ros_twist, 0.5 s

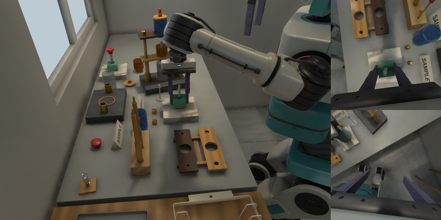R 306 -211 288, 0 0 -100, 0 -100 0, 128. L 467 111 61, -12 17 -98, 81 59 0, 51. Base. Camera 37 827 636, 46 -66 -60, -84 -55 -4

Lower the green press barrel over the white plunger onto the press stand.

right_twist: {linear: {x: 0.000, y: 0.000, z: 0.000}, angular: {x: 0.00, y: 0.00, z: 0.00}}
right_gripper: {position: 0.128}
left_twist: {linear: {x: -0.001, y: 0.000, z: -0.013}, angular: {x: 0.00, y: 0.00, z: 0.00}}
left_gripper: {position: 0.078}
cmd_vel: {linear: {x: 0.000, y: 0.000}, angular: {z: 0.000}}
